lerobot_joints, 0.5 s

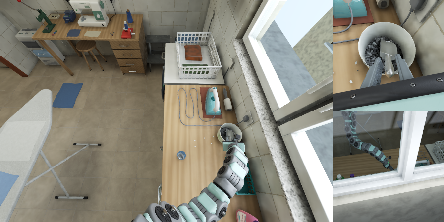R joints 4 5 20 20 48 -18 134, 700 -214 112, 66 0 -75, 39 -86 34, 32. Torso joints 525. Base. Camera 274 34 973, 39 24 -89, 53 -85 0
{"j1.pos": 4.4, "j2.pos": 4.6, "j3.pos": 20.0, "j4.pos": 19.5, "j5.pos": 48.5, "j6.pos": -18.1, "j7.pos": 134.4, "grip.pos": 29, "t1.pos": 524.8, "forward.pos": 0.0, "left.pos": 0.0, "turn_left.pos": 0.0}

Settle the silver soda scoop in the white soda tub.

{"j1.pos": 4.4, "j2.pos": 4.5, "j3.pos": 20.0, "j4.pos": 19.5, "j5.pos": 48.5, "j6.pos": -18.1, "j7.pos": 134.4, "grip.pos": 55, "t1.pos": 524.8, "forward.pos": -0.1, "left.pos": 0.1, "turn_left.pos": 0.0}
